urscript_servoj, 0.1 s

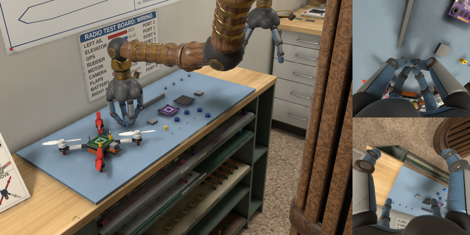R joints 71 46 -89 105 47 -101 -60, 602 -354 1061, 0 0 -100, 0 100 0, 195, tips 0 -110 179, 109 0 179, 0 109 179, -109 0 179. L joints -42 34 70 71 -32 -85 60, 694 222 891, 0 -1 -100, -14 -99 1, 6, tips 0 13 178, 12 0 179, 0 -13 179, -13 0 179. Torso joints 631. Base. Camera -449 736 1598, 73 -47 -49, -55 -83 -3
servoj([1.2324, 0.7964, -1.5582, 1.8311, 0.8139, -1.7591, -1.0526]) # right
rq_move(0) # right
set_thumb([0.000, -0.110, 0.179]) # right
set_index([0.109, 0.000, 0.179]) # right
set_middle([0.000, 0.109, 0.179]) # right
set_ring([-0.109, 0.000, 0.179]) # right
servoj([-0.7283, 0.5962, 1.2248, 1.2431, -0.5511, -1.4837, 1.0475]) # left
rq_move(247) # left
set_thumb([0.000, 0.013, 0.178]) # left
set_index([0.012, 0.000, 0.179]) # left
set_middle([0.000, -0.013, 0.179]) # left
set_ring([-0.013, 0.000, 0.179]) # left
set_torso([0.631])
set_base([0.000, 0.000, 0.0000])

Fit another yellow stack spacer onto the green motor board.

servoj([-0.7315, 0.5975, 1.2238, 1.2529, -0.5517, -1.4930, 1.0463]) # left
rq_move(255) # left
set_thumb([0.000, 0.004, 0.175]) # left
set_index([-0.001, 0.000, 0.172]) # left
set_middle([0.000, -0.001, 0.172]) # left
set_ring([-0.001, 0.000, 0.172]) # left
